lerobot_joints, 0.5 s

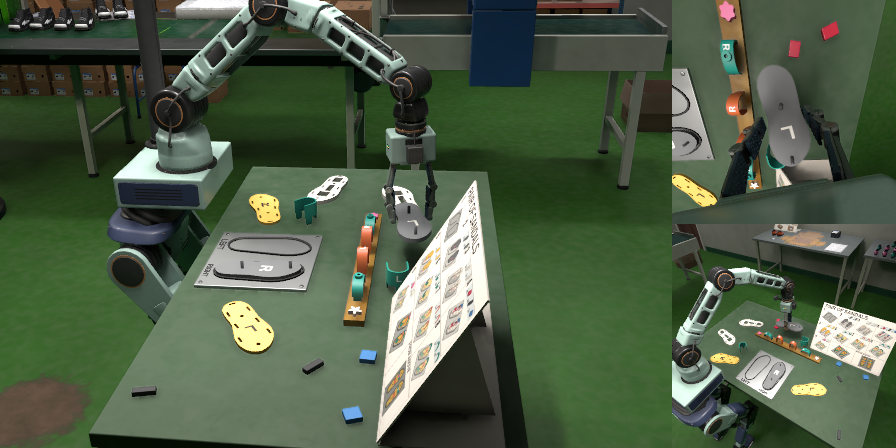R joints 10 42 -15 76 11 62 49, 590 -195 935, 1 0 -100, 97 25 1, 67. Torso joints 327. Base. Camera 642 -1670 1616, -13 89 -43, 99 13 -3
{"j1.pos": 10.2, "j2.pos": 42.3, "j3.pos": -14.7, "j4.pos": 76.4, "j5.pos": 11.4, "j6.pos": 61.9, "j7.pos": 49.1, "grip.pos": 48, "t1.pos": 327.3, "forward.pos": 0.0, "left.pos": 0.0, "turn_left.pos": 0.0}

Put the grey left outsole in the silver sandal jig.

{"j1.pos": 13.9, "j2.pos": 29.2, "j3.pos": -11.0, "j4.pos": 98.8, "j5.pos": 6.7, "j6.pos": 52.4, "j7.pos": 26.1, "grip.pos": 41, "t1.pos": 327.3, "forward.pos": 0.0, "left.pos": -0.1, "turn_left.pos": 0.0}
